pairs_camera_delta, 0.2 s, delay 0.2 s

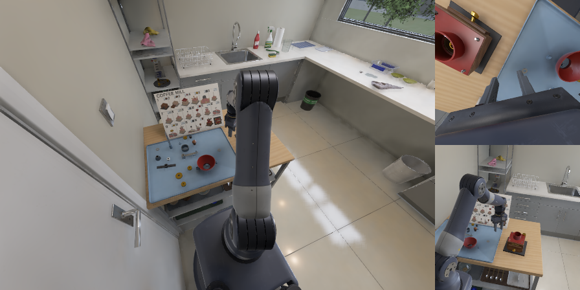R 85 -76 850, 1 65 76, -45 69 -58, 42. Base. Camera 747, 0 -64 -76

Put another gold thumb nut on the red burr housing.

position x=-100 y=+66 z=-24 rotation rx=-0.5 ry=-10.8 rz=-11.9 | base forward=+0 left=+0 turn_left=+0.0
